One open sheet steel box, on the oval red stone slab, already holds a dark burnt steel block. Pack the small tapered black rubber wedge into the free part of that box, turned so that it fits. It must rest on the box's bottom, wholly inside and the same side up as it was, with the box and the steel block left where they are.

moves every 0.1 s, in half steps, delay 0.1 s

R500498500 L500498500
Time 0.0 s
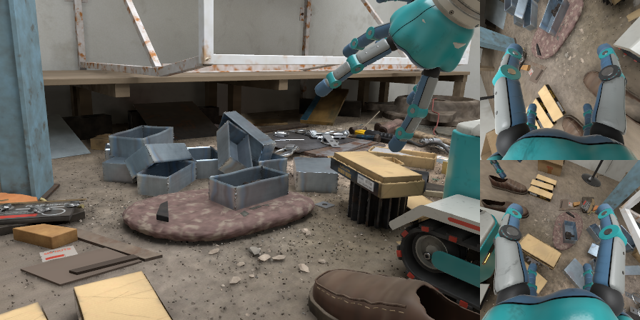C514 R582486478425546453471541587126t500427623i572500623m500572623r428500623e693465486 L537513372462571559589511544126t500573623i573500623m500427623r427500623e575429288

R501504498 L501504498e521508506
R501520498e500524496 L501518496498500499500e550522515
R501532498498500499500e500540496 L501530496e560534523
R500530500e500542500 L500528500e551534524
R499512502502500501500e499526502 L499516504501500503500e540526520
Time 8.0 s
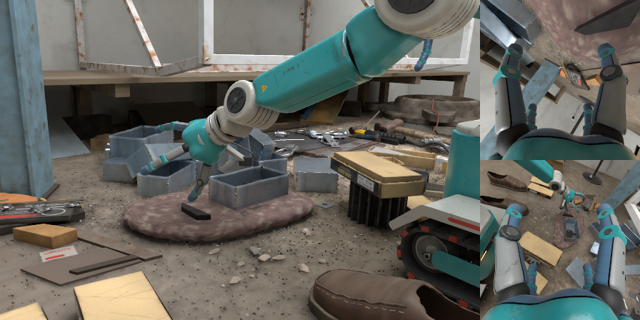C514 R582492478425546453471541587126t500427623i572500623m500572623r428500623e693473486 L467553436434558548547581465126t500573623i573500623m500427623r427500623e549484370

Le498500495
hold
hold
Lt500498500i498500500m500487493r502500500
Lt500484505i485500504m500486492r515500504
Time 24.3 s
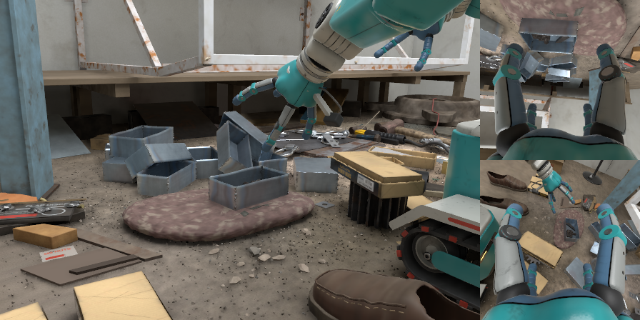C514 R582492478425546453471541587126t500427623i572500623m500572623r428500623e693472486 L512530434458570557483556419126t500572623i573500623m500427623r427500623e542476333

hold
hold
hold
hold
hold
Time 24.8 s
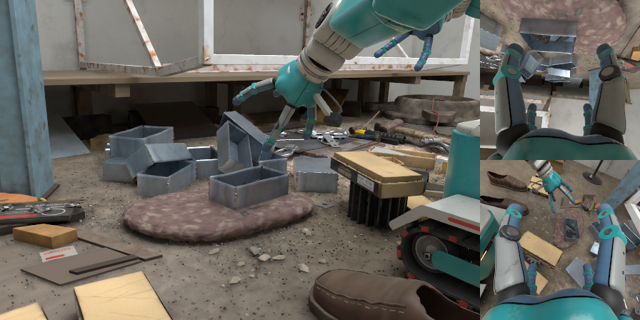C514 R582492478425546453471541587126t500427623i572500623m500572623r428500623e693472486 L512530434458570557483556419126t500572623i573500623m500427623r427500623e542476333

done
